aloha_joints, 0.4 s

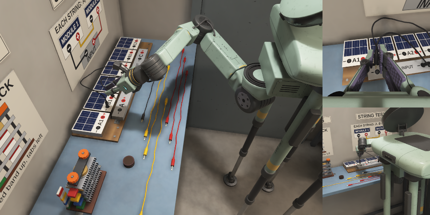R joints 55 107 -74 122 -116 87 81, 783 30 148, 75 -15 -65, -20 -98 1, 11. Torso joints 573. Camera 499 699 806, 8 -67 -74, -99 -12 -1
[0.955, 1.872, -1.285, 2.127, -2.021, 1.515, 1.421, 0.09, 0.573]

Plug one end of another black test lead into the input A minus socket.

[1.041, 1.762, -1.392, 2.246, -2.247, 1.346, 1.392, 0.07, 0.573]
